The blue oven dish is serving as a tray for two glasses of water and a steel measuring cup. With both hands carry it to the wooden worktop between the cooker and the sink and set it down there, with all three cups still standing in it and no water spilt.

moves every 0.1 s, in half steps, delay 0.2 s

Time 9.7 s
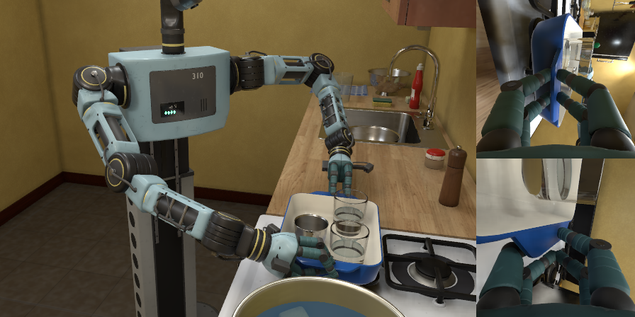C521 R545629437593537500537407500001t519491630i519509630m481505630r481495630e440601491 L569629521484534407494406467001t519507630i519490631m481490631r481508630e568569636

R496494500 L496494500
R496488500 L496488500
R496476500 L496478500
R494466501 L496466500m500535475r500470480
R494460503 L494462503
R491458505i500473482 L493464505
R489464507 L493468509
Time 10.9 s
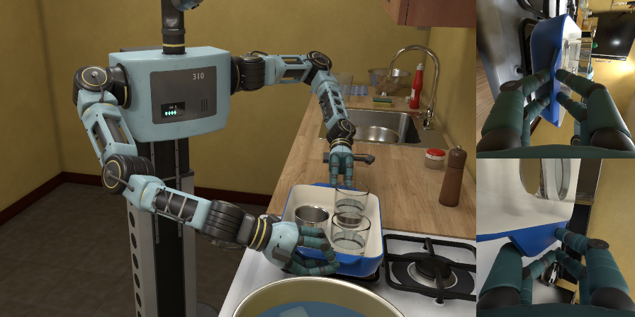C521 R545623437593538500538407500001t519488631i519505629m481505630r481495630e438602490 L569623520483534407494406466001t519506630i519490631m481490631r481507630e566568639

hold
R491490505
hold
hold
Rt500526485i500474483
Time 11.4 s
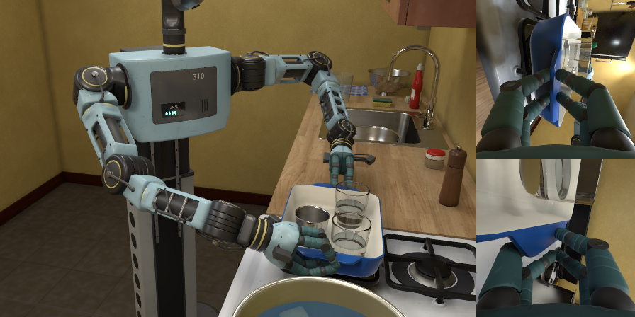C521 R546623437593538500538407501001t519488631i519505629m481505630r481495630e438602490 L569623520483534407494406466001t519506629i519489631m481490631r481507630e566568639

Re503490494
Re496484484
Re489478475 Lt500482490i500536473r500471481
Re486472471
Re486472471
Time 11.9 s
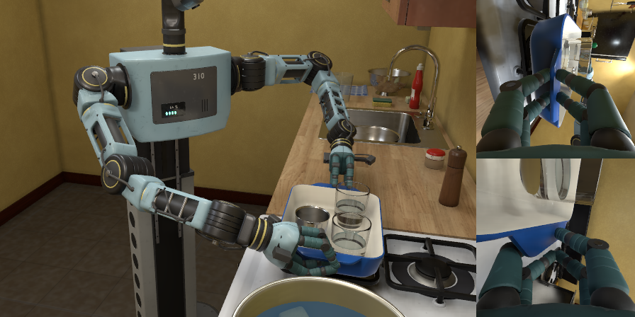C521 R546623437593538500538407501001t519488631i519505629m481505630r481495630e437602490 L569623520483534407494406466001t519506629i519489631m481490631r481507630e566568639

R491490507 L495494509
R492492515e491490489 L496494517
R493490529e487502494 L496492531
R495490545e481510496 L498492547m500536473
R498490565e476516499 L502494566
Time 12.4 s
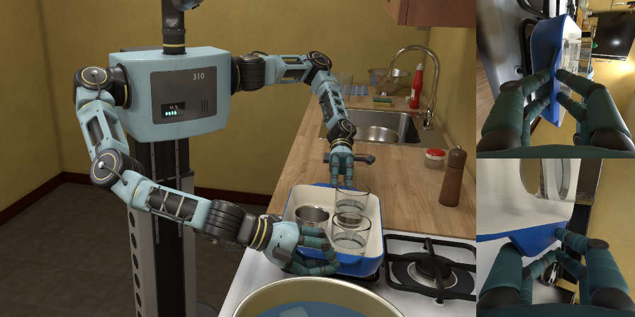C521 R546623437593538500538407501001t519488631i519505629m481505630r481495630e433598485 L569623521483534407494406466001t519507630i519490631m481490631r481507630e565568640

R502490580e472518501 L504494582
R504490600e472520503 L508494602
R508492616e474520505 L512494617
R511490628e483520508 L515494627
R512490632t499527485i501475484e492524515 L518494633e435470546
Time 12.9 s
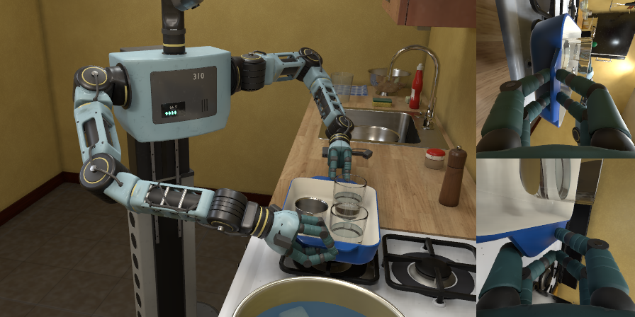C521 R547623450592538500538408501001t519488631i519505629m481505630r481495630e427602485 L571623534484534407494406467001t519507630i519490631m481490631r481507630e558566649

R514490633e503530524 L520494633
R516490631e514536535 L520494633
R520490631e523540543 L522494630
R522488628 L522494630
R522490628 L524494630
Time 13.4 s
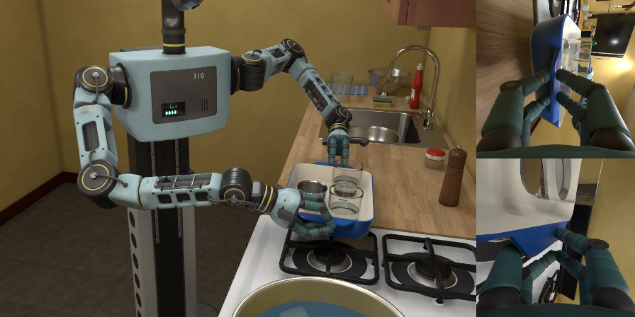C521 R552623476592538500538408501001t518488631i519506629m481505630r481495630e425608489 L576623560483534407494406467001t519507630i519490631m481490631r481507630e543560660

R522490628 L526494630t500483491i500537472
R522496628 L526498630
R523500626 L526504630
R521506620 L525510622
R519510610 L522514612
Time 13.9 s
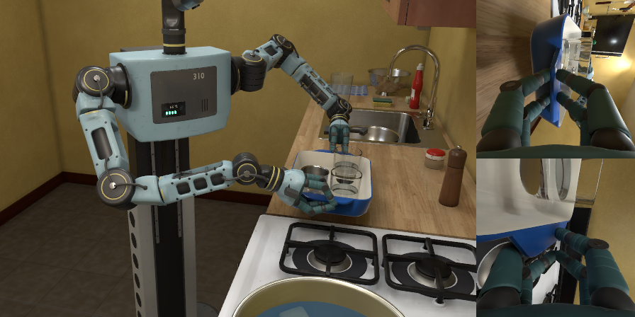C521 R558623503592538500538408501001t518488631i519506629m481505630r481495630e431617501 L582623587483534407494406467001t519507630i519490631m481490631r481507630e535557663

R516516597e527514557 L518518597
R512520583t500527484e524508549 L514522585m500536472r500472482
R506524568e519506542 L512524569
R505524554e516504530 L509524555
R501526540e512500517 L505524540
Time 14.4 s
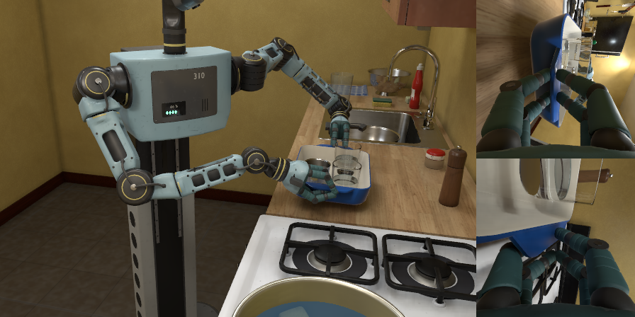C521 R564628527593538499538407501001t519488631i519506629m481505630r481495630e438622517 L588628610483533407494406467001t519507630i519490631m481490631r481507630e537561663

R499522526e511496505 L501522528
R496520515e508494497 L498520516
R493518507e505494491 L495516509
R492512503e505494489 L494512503
R492506501i501476485e506492487 L494506503
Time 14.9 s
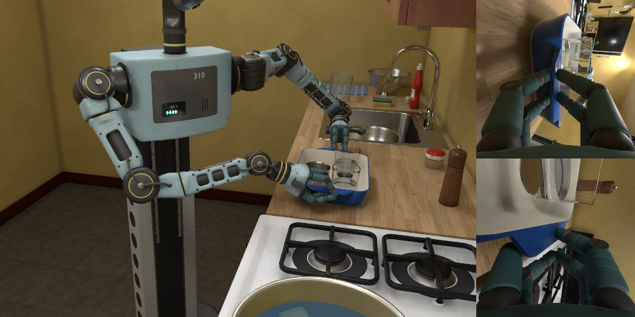C521 R566634533593538499538407501001t519488631i519506629m481505630r481495630e439622519 L590634617483533407494406467001t519507630i519490631m481490631r481507630e539565662

Re507492491 Lt500483492i500537470
hold
hold
Rt500526484i500474484
hold
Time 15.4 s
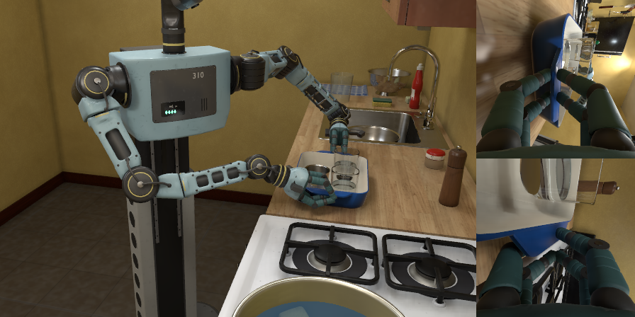C521 R565636534593537500537407500001t518489631i519507630m481505630r481495630e439621517 L589636617484533407494406467001t519508630i519490631m481490631r481508630e541567661

hold
R498504498t500516492i500483491m500480488r500520488 L496502500t500489495i500524485m500524485r500482491
R496504498t500503499i500497499m500496498r500504498 Lt500498499i500504498m500504498r500497499
Rt500498500i500501500m500502500r500498500 L498502502t500502500i500498500m500498500r500502500
R492502497t500496500i500503500m500504500r500496500 L498502504t500503500i500496500m500496500r500503500
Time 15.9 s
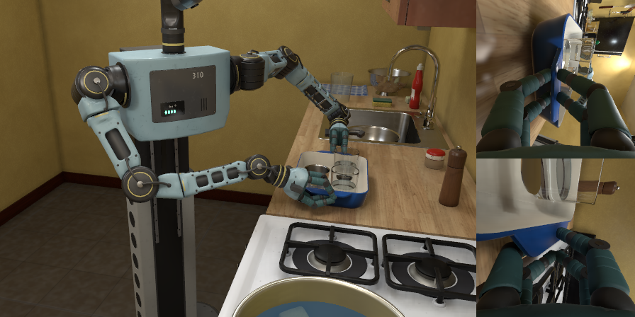C521 R565636534593537500537407500002t518490630i519508630m481505630r481495630e439621517 L589636618484533407494406467002t519508630i519490631m481490631r481508630e541567661

R485502494t500492500i500507500m500510500r500490500 L499502512502498500500t500508500i500492500m500492500r500507500
R476500489t500483501i500518500m500519501r500481501 L502500520502496500500t500519500i500483500m500483500r500519500
R457498481t500487501i500519500m500517501r500483501 L505496538500492500500t500519499i500486500m500486500r500520499
R438490473t500492500i500511500m500512500r500488500 L505488554500488500500t500510500r500511500
R423476465m500506500r500494500 L506472566500486500500t500501500r500503500
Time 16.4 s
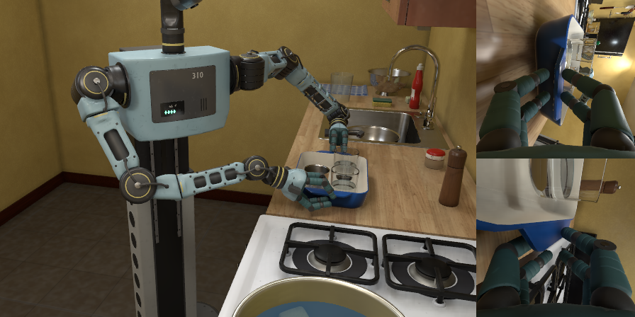C521 R563637533593538500538407500021t519480631i519518631m481516631r481484631e438622516 L590637619484534407494406466022t519519631i519481631m481481631r481518631e541568661

R419460463 L506456568500484500500
R436448471 L504446552500486500500
R457448481e474490465 L502448534500488500500
R479462490 L500464516r500499500
hold
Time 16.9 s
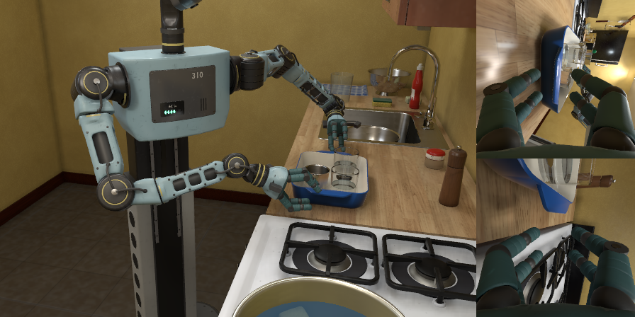C521 R550631527593538500538407500040t519472631i519529631m481527631r481473631e425623509 L592631631493534406498406466040t519528631i519472631m481472631r481529631e537566663

R496492498
L498496500
hold
hold
hold
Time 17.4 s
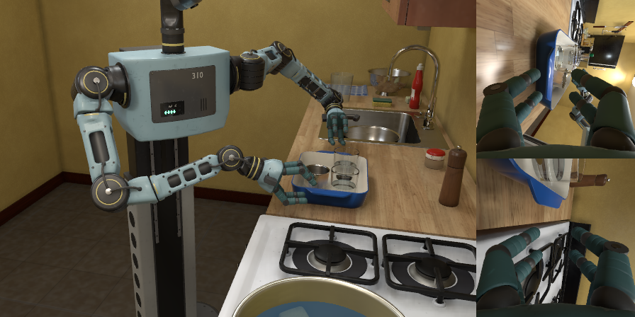C521 R547627526593538500538407500040t519472631i519529631m481528631r481472631e424622506 L592627634496534406499406466040t519528631i519472631m481472631r481528631e535563664

L498498498
hold
hold
hold
hold
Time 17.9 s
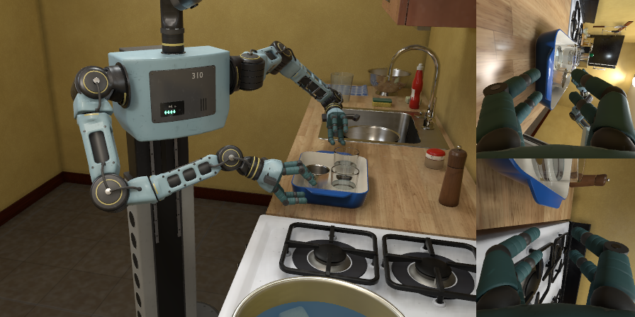C521 R547627526593538500538407500040t519472631i519529631m481528631r481472631e424622506 L592627634496534406499406466040t519528631i519472631m481472631r481528631e535563664

hold
hold
hold
hold
hold
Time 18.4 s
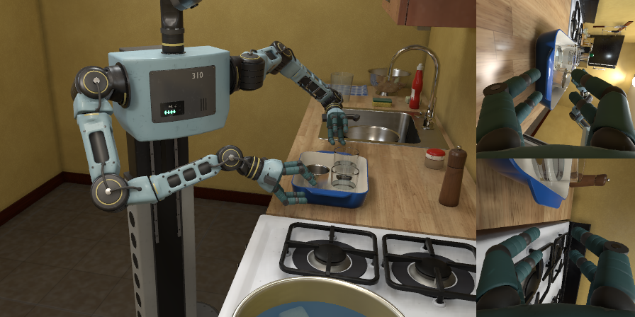C521 R547627526593538500538407500040t519472631i519529631m481528631r481472631e424622506 L592627634496534406499406466040t519528631i519472631m481472631r481528631e535563664

done
